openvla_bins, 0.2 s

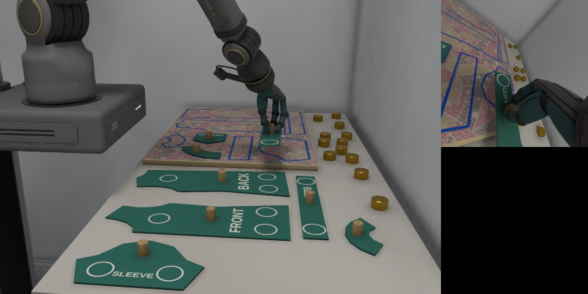R 114 -46 1033, 1 95 31, 75 -21 63, 9, tips 13 28 105, 18 49 106, 4 49 105. Base. Camera 365, 0 -95 -31

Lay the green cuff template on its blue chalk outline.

108 124 158 128 129 129 0 128 128 128 128 128 128 128 128 128 128 128 128
